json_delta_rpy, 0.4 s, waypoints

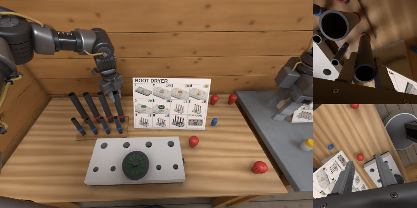R 410 -269 425, 1 0 -100, -99 14 -1, 40. L 601 289 213, 0 0 -100, 87 -49 0, 31. Base. Camera 130 11 697, 68 10 -73, 14 -99 0

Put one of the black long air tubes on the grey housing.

{"right": {"position": {"x": -0.1, "y": 0.0, "z": 0.0}, "rotation": {"roll": 0.0, "pitch": -0.1, "yaw": -0.1}}, "left": {"position": {"x": -1.2, "y": -1.0, "z": 26.1}, "rotation": {"roll": 0.0, "pitch": -0.1, "yaw": 0.0}, "grip": 0.00}}
